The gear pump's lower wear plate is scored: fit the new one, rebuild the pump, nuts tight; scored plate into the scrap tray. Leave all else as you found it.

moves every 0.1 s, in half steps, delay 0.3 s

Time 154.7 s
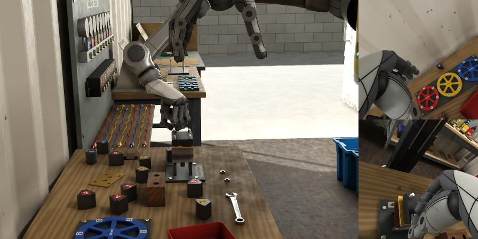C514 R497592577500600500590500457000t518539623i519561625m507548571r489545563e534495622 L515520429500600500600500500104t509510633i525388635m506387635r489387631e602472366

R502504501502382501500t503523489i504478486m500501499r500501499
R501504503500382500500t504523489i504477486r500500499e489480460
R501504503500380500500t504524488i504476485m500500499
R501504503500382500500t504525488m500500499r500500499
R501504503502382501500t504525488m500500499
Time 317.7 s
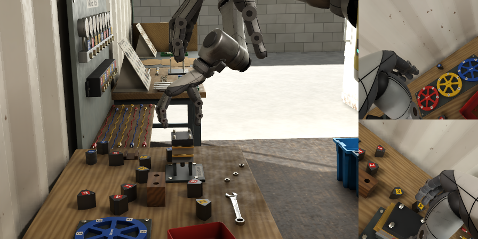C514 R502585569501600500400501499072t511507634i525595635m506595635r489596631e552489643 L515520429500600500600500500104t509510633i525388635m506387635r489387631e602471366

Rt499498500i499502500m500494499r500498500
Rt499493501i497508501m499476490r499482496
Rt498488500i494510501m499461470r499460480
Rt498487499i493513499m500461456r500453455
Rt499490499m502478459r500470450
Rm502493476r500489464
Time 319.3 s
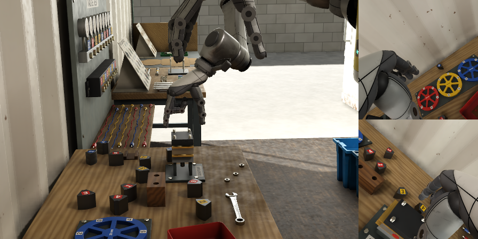C514 R504585570501600500401501484057t510501634i517600636m506547581r489543571e555488646 L515520429500600500600500500104t509510633i525388635m506387635r489387631e602471366

R538502512498436499500t503510491i500490490e528476512
R537502509500436500500t502509494i501491492e517472505
R537504509498434499500t502508497i501491495e506472496
R537506509498434499500t501506499i501491498
R537508509499434497500i501490500
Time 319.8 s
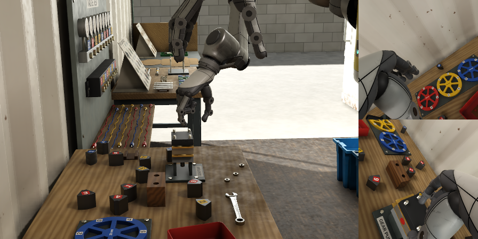C514 R513586572500600501425501434031t514519624i516584626m506547581r489543571e565483652 L515520429500600500600500500104t509510633i525388635m506387635r489387631e602472366

R539508510501434498500t500503500i500495500
R537508511501434498500t500503500i500495500
R537512509500434500500t500503500e468492473
R537516509501434498500t501504500i500498500e469512480
R538522512501434498500t500502499i500498499e471526486
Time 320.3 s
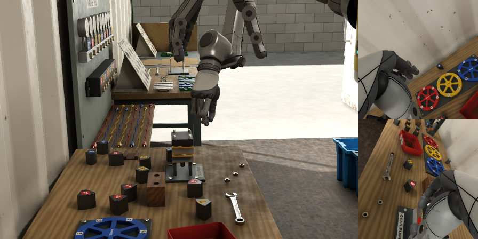C514 R523588574499600500476500403017t516526622i518572624m507547580r489543571e562475647 L515520429500600500600500500104t509510633i525388635m506387635r489387631e602472366

R538524512501432498500t500505499i501494498m500500498r500501498e472536488
R537528509501434498500t500502500i500499500m500500499r500501500e473546491
R537534509501436498500t500502500i500498500e471554487
R534542508501440498500t500500501i500503501m500500501r500499501e471560487
R531546509501444498500e472560488
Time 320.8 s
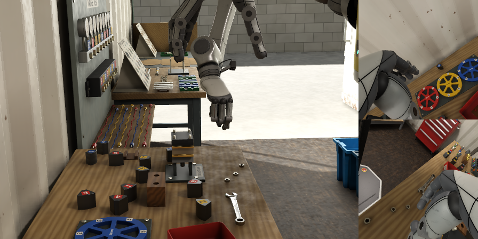C514 R532592576499600500530500404011t516530622i518569623m507547580r489543571e557479645 L515520429500600500600500500104t509510633i525388635m506387635r489387631e602472366

R527552507501452498500m500500501e469560480
R524556506501460498500e467550475
R516552503500472500500e473542477
R511540500500482500500e479530482
R508532501502490501500e485528485
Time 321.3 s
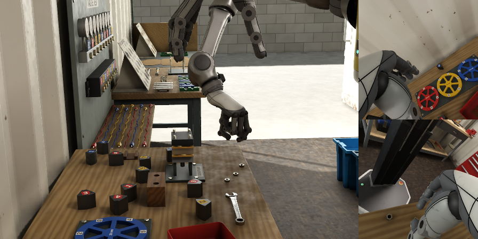C514 R541605579500600499576499435010t517532623i518570624m507547580r489543571e550495642 L515520429500600500600500500104t509510633i525388635m506387635r489387631e602472366

R506526502e491524490
R504516502500498500500e494516493
Re494504498
hold
hold
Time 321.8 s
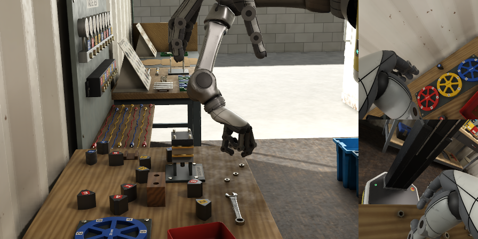C514 R543615579500600500583500445010t517532623i518570624m507547580r489543571e546502639 L515520429500600500600500500104t509510633i525388635m506387635r489387631e602472366

R516510513
R528522527e522520520
R525532524e521536522 Le493502501
R514534513
R505522504
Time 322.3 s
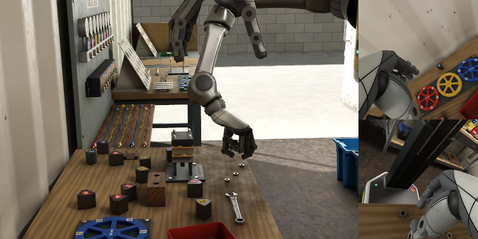C514 R543616580501600500584499445010t517532623i518570624m507547580r489543571e547502639 L515520429500600500600500500104t509510633i525388635m506387635r489387631e602471366

hold
hold
hold
R504498502t500502500i499499500
Rt501506500i500495500
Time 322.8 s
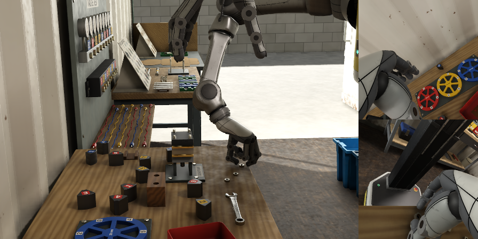C514 R547622583501600500584499445010t517532623i518570624m507547580r489543571e550508642 L515520429500600500600500500104t509510633i525388635m506387635r489387631e602472366

hold
Rt501506500i501495500
Rt501506500i501495500
Rt501506500i500495500
Rt501506500i500495500
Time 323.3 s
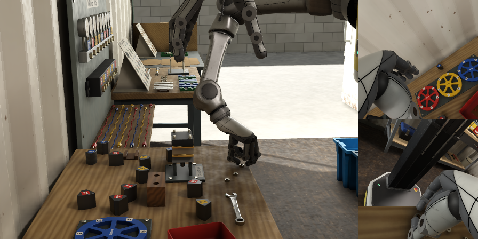C514 R547622584501600500584499445003t517537623i518566624m507547580r489543571e550508642 L515520429500600500600500500104t509510633i525388635m506387635r489387631e602472366

Rt500503499i500498499
Rt501506497i501495497m500500498r500501498
Rt501509495i502491495m500500496r500500497
Rt501510495r500500497
Rt501508496i501492496m500500497r500500497
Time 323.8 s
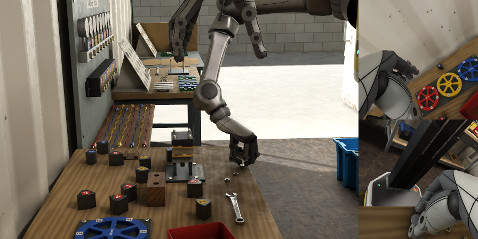C514 R547622583501600500584499445000t518541623i519563624m507547580r489543571e550508642 L515520429500600500600500500104t509510633i525388635m506387635r489387631e602472366

Rt500506498i500495498m500500497r500500497
R502498501t500505498i500496498m500500497r500500497
R502494501m500500497r500501497
R502488501t500505498m500501497
R502484501t500505498
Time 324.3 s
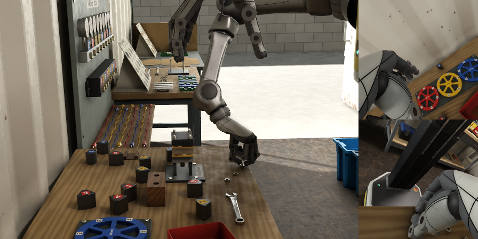C514 R547622583501600500584499445000t518541623i519563624m507547575r489543567e550508642 L515520429500600500600500500104t509510633i525388635m506387635r489387631e602472366

R502480501
R502478501
R502484501
hold
hold
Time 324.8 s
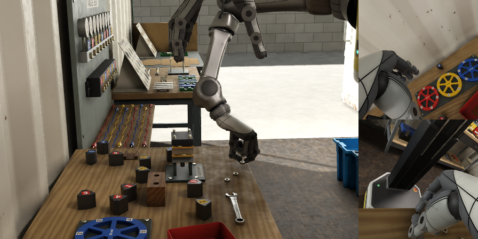C514 R547619583500600500584500445000t518541623i519564624m507548571r489544564e550505643 L515520429500600500600500500104t509510633i525388635m506387635r489387631e602472366

hold
R503484499500480500500
R502470496500456500500
R499456491500426500500t500505498i501495498r500501500
R498446490500404500500t500506498i501494497r500501499
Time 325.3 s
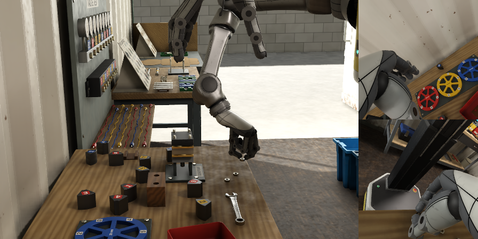C514 R547616584501600500586499450000t518541623i519564624m507548571r489544564e550503642 L515520429500600500600500500104t509510633i525388635m506387635r489387631e602472366

R493442491502390501500t500507498i501493497m500500498r500501498e435448413
R488446493502386501500t500508497i501492496r500501498e438444406
R483450495503384499500t500509496m500501498r500501498
R478456495503384499500t500510496i502491496
R473462497502384501500t500510496
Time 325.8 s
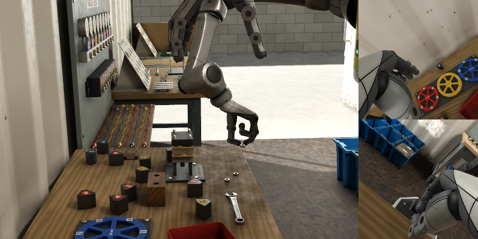C514 R545604581500600499595501531000t518541623i519563624m507548569r489546562e536492625 L515520429500600500600500500104t509510633i525388635m506387635r489387631e602471366

R468466499502384501500t500510496m500500499
R461470501502384501500t500510496e487464453
R456474501502384501500t500509496e497466472
R449478502501384503500t500509496r500500499e503460477
R445482502501384503500t500509496e513462506
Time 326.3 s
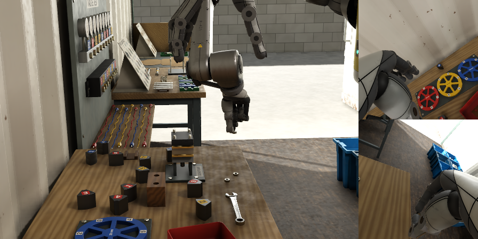C514 R537594581501600499521501598000t518541623i519563624m507549568r489546561e530480608 L515520429500600500600500500104t509510633i525388635m506387635r489387631e602472366

R441484501500384500500t500509496e527472540
R436488501500386500500t500509496e540480569
R433490499499388502500t500509496e554492597
R433494499498394504500t500509496e565504608
R444494500498414504500t500509496i501490495e559512591
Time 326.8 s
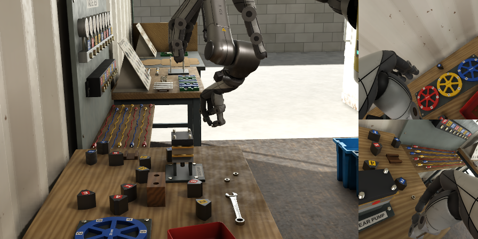C514 R522590580502600500426501568000t518541623i519564624m507549568r489546560e535471614 L515520429500600500600500500104t509510633i525388635m506387635r489387631e602472366

R461496501498440504500t500509496e547516568
R478496499498468504500t500509496e527512538
Rt500510496e511508515
Rt500508497i501492496
Rt500506498i501494497
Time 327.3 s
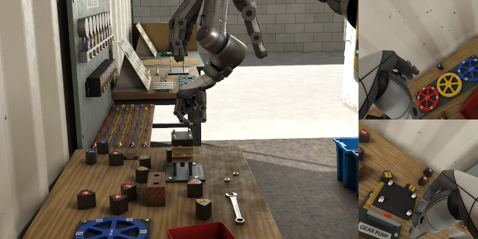C514 R509589580501600501400501508000t518541623i519563624m507549568r489546560e547473633 L515520429500600500600500500104t509510633i525388635m506387635r489387631e602472366

Rt500505498i501495498m500500501r500500502
Rt500505498m500499502r500499502
R503500503t500505498m500499503r500499502
Rt500505498r500499502
Rt500505498
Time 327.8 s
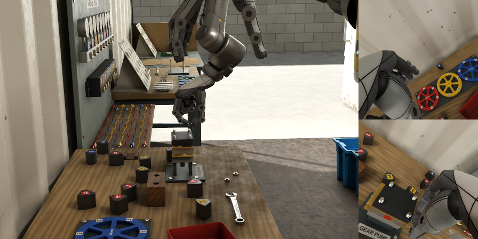C514 R509589580500600500400500508000t518541623i519563624m507548569r489546561e548473634 L515520429500600500600500500104t509510633i525388635m506387635r489387631e602472366

Rt500505498
Rt500505498
Rt500505498
R503498499t500505498
R501498492t500505498m500500501
R500500485t500505498
R498502484t500505498
R498502488t500505498
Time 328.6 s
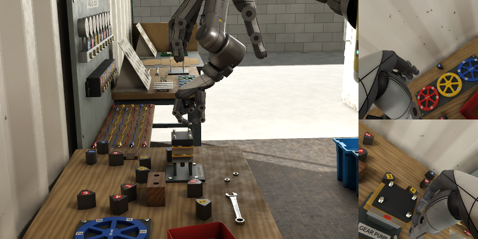C514 R509589579500600500400500508000t518541623i519563624m507548571r489545563e547474634 L515520429500600500600500500104t509510633i525388635m506387635r489387631e602472366

R500502496t500505498
R502504501t500505498
R504504502t500505498
R502504501t500505498
R502504501t500505498
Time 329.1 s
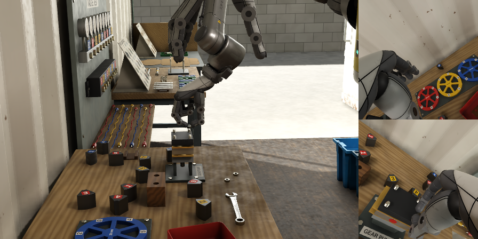C514 R508590577500600500400500508000t518541623i519563624m507548571r489545563e545475632 L515520429500600500600500500104t509510633i525388635m506387635r489387631e602472366

R502504501t499505498
R502504501t499505498
R502504501t499505498
Rt499505498
Rt500505498
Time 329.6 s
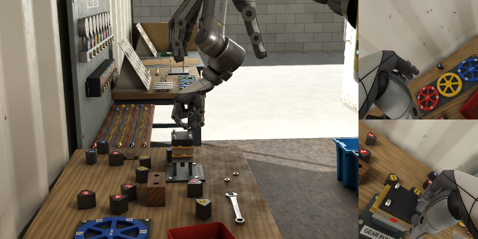C514 R508591577500600500400500508000t518541623i519563624m507548571r489545563e545476632 L515520429500600500600500500104t509510633i525388635m506387635r489387631e602472366

Rt500505498
Rt499505498
Rt499505498
R504502502t499506497i501494497m500500499r500500499
R502502501500518500500t499505498i501495498m500500498r500501499
R500504500500550500500t499505498m500500499
R499506502500582500500t500507498i501494498e456530455
R498504504500604500500t500508497i501494497m500501499r500500499
R498504504501614498500t500509497i501493497
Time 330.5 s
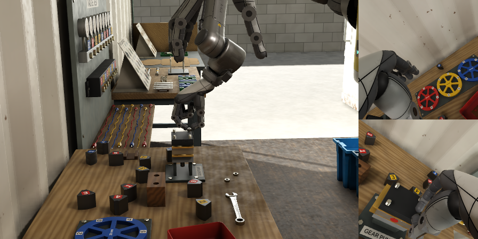C514 R508592577500600500401500512000t518540623i519563624m507548571r489545563e544477631 L515520429500600500600500500104t509510633i525388635m506387635r489387631e602472366

R500504504501618498500t500510496i501492496m500501498r500500499e460548446
R504504506500620500500t500510496r500501499
R506504507500620500500t500511496
R507504505500620500500t500510496
R509504504500620500500t500510496
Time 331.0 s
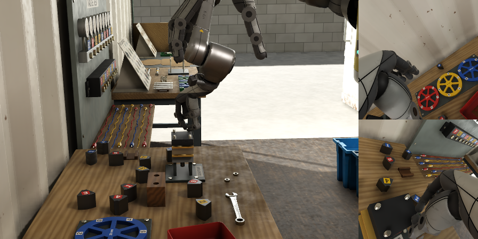C514 R507592577500600500458500591000t518540623i519563623m507549568r489546561e532489617 L515520429500600500600500500104t509510633i525388635m506387635r489387631e602472366

R510504502500620500500t500510496
R508504501498618499500t500510496e505544513
R508504501498618499500t500510496
R507504499498620499500t500510497
R507504499500620500500t500510497
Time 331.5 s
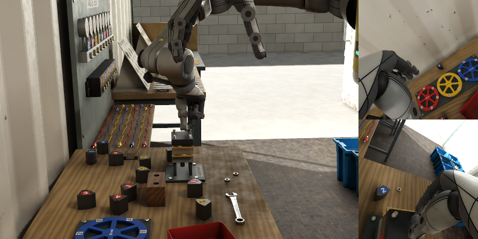C514 R507592578500600500560500580000t518540622i519563623m507549568r489547561e531501617 L515520429500600500600500500104t509510633i525388635m506387635r489387631e602472366

R505504498499620502500t500510497
R505504498497620501500t500511497
R503504499497620501500t500511497e551514568
R503504499498620499500t500511497
R501504498498620499500t500510496
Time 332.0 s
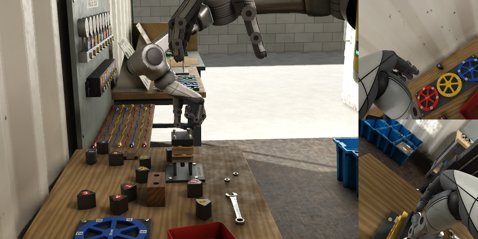C514 R507592578499600501600501496000t518540622i519563623m507549568r489547561e537507627 L515520429500600500600500500104t509510633i525388635m506387635r489387631e602472366

R501504498499620502500t500510496
R501504498499620502500t500510497
R498504499497620501500t500511497
R497504501497620501500t500511497
R497504501497602501500t500511497
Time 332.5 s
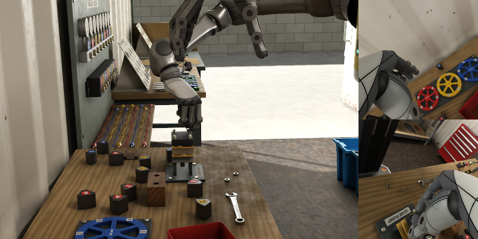C514 R508592578500600501544501410000t518540622i519563623m507549568r489547561e554508646 L516520429500600500600500500104t509510633i525388635m506387635r489387631e602471366

R497504501497570501500t500510497
R497504501497546501500t500510497
R496504500500536500500t500510497
R496504500500534500500t500510497
R496506498500534500500t500510497
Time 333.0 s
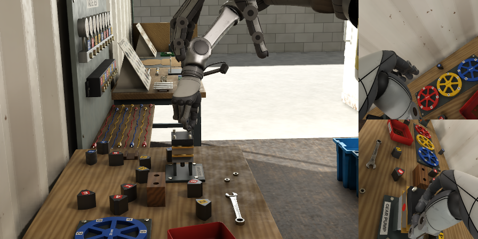C514 R508592578500600500452500412000t518540622i519563623m507549568r489547561e565496654 L516520429500600500600500500104t509510633i525388635m506387635r489387631e601471366

R500504496498534499500t500511497e418386402
R499500493497530501500t500511497e440414422
R497500501502526501500e485476478
R497502507504522502500t502513496e505510509
R498504510504520502500t502513496i501495498e504514511
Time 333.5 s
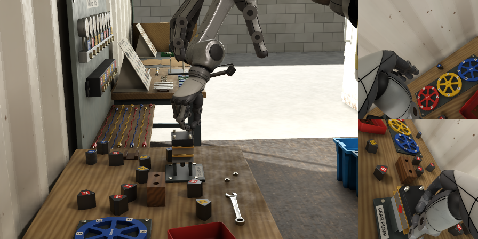C514 R508592577500600498428499431001t518538623i519561623m507549568r489547561e553475640 L515520429500600500600500501104t509510633i525388635m506387635r489387631e601472367

R499504508502520501500t502513496e500510504
R498504506500520500500t502512495e496508498
R498504506499518502500e496508498
R498504506501518503500e496508498
R498504506502520501500
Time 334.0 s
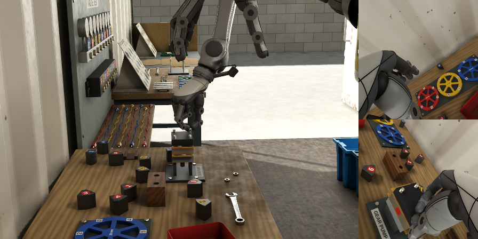C514 R508592577501600500416501446000t518539623i519562623m507549568r489547561e554475641 L516520429500600500600500501104t509510633i525388635m506387635r489387631e602472366

R498504506500520500500e494510498
R498504506500520500500
R498504506500520500500e496510500
R498504506500528500500e495518502
R498502506499564502500e491546505
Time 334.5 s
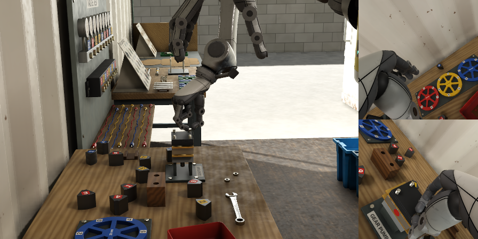C514 R508592577500600500408500461000t518539622i519562623m507549568r489547561e553476641 L515520429500600500600500500104t509510633i525388635m506387635r489387631e602472366

R498502506501600503500e481580505
R499504506503616499500e467596490
R502504505501616498500
R502504505503604499500
R503502503502584501500e450520444
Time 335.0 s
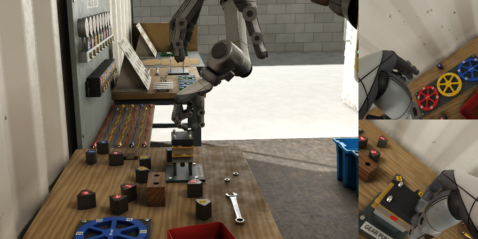C514 R507592577500600499401500516000t518539622i519562623m507549568r489547561e550490641 L516520429500600500600500500104t509510633i525388635m506387635r489387631e602472366

R505502504502548501500
R504502506502518501500
R504502506
hold
R503498503500500500500
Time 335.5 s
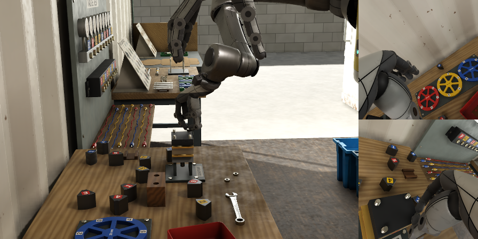C514 R507592577500600499434500575000t518540622i519563623m507549568r489547561e541495632 L515520429500600500600500500104t509510633i525388635m506387635r489387631e602471366

hold
hold
Rt502511496i501492496
R504498502
hold
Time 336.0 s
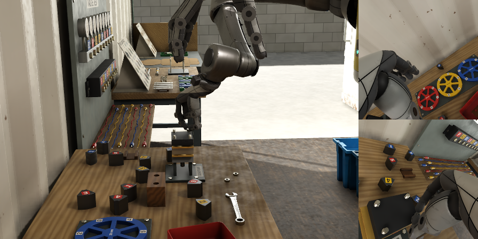C514 R507592577500600500435500576000t518540622i519563624m507549568r489547561e540495631 L515520429500600500600500500104t509510633i525388635m506387635r489387631e602471366

hold
hold
R502502505500502500500t501509497
R503504508500504500500t501504499i501496499
Rt500500499i500501500
R504504506501496498500t500499500
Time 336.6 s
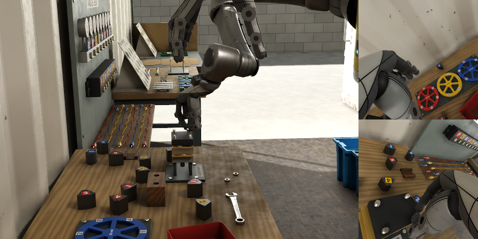C514 R508592577500600500435500576000t518540623i519563624m507549568r489547561e540495631 L515520429500600500600500500104t509510633i525388635m506387635r489387631e602471366

R502500505500490500500
R502496505500482500500t500499500i500502500
R502494505500460500500t500498500i500503500
R501492503500432500500t499493500i499506500m500499502r500499502e538482543
R501494503499406502500t499492500i499504500m500499506r500498505e557474559
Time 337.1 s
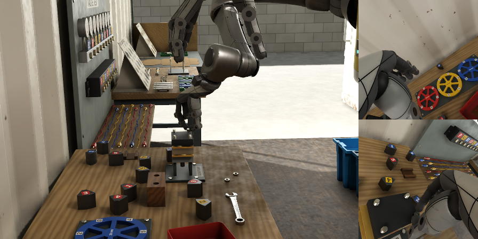C514 R508592578500600500431500572002t518539622i519564624m507549568r489547561e541495633 L515520429500600500600500500104t509510633i525388635m506387635r489387631e602471366

R502496501497390501500t499495500i499502500m500498508r500497507
R503498503498384499500t500499500m500499508r500498507
R503498503498382499500m500500506r500499505e575486558
R501498503497380501500m500500502r500500503
R500498500497380501500m500500502
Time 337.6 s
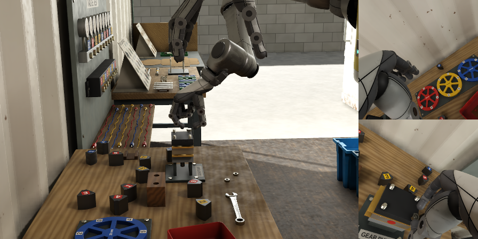C514 R507592578501600501400501498010t517532622i518569624m507547576r489544568e556490647 L515520429500600500600500500104t509510633i525388635m506387635r489387631e602471366

R498496499496382500500r500500501
R498496499496382498500e461466464
R500496500498382499500
R503496499501382498500e446520459
R503496499499382497500e448550465
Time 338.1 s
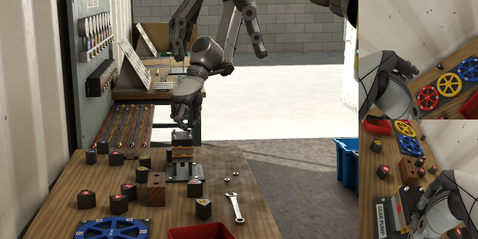C514 R507591577499600500454500411010t517532622i518569624m507547580r489544571e560483648 L515520429500600500600500500104t509510633i525388635m506387635r489387631e602471366

R504502506502384496500
R503500503501384498500
R501498498501382498500
R502496496503380499500
R502496496503382499500
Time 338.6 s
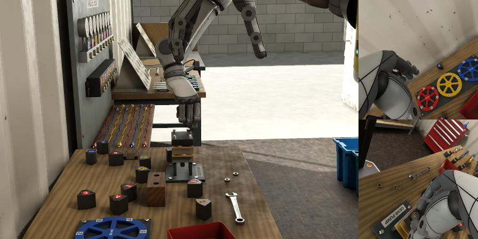C514 R507592578499600500546500411010t517532622i518569624m507547580r489544571e549488640 L515520429500600500600500500104t509510633i525388635m506387635r489387631e602472366

R503496497503382499500e444494407
R503496499503382499500
R504498500503382499500
R504498500503382499500e475490441
R502500501502382501500
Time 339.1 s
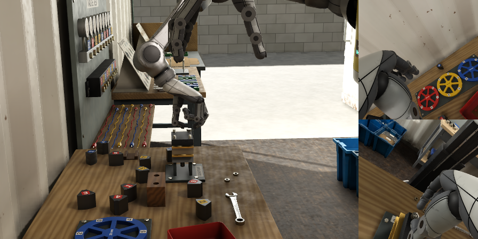C514 R507591577499600499600501498010t517532622i518569624m507547580r489544571e534489620 L515520429500600500600500500104t509510633i525388635m506387635r489387631e602472366

R501502503502384501500
R502504501502396501500
R502504501502414501500
R502502501502448501500
hold
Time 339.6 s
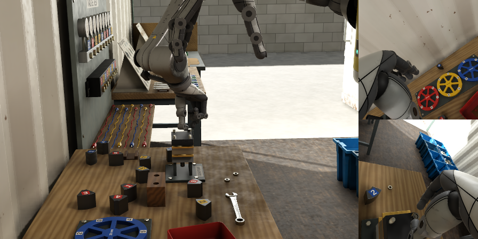C514 R508592578500600499545501589010t517532622i518569624m507547580r489544571e528482605 L515520429500600500600500500104t509510633i525388635m506387635r489387631e602471366

hold
hold
R504498502500502500500t501504500i501497500
R504498502500506500500t501505500i501495500
R504498502500508500500t501505500
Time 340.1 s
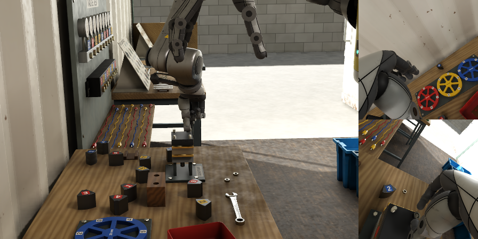C514 R508593578500600500523500597010t517532622i518569624m507547580r489544571e528480603 L515520429500600500600500500104t509510633i525388635m506387635r489387631e602471366

R504500502500508500500t501505500i500495500
R502500501500510500500t501505500i500495500
R502502501500518500500t501505500i500495500
R501502503500542500500t500502499i500498499e497516501
R501504503500570500500t500505498i501495497m500500499r500500498
